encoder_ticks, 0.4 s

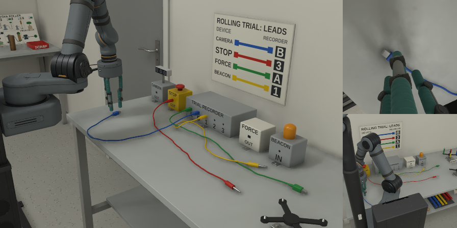R joints 26 -64 23 131 -10 28 21, 435 100 50, 4 1 -100, 20 -98 0, 39. Torso joints 759. Base. Camera -224 -1256 604, 54 76 -37, 82 -58 0
2349,1325,2305,3540,1936,2364,2289,39,759,0,0,2048

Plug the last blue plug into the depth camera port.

2362,1311,2370,3561,1954,2257,2330,32,759,0,0,2048
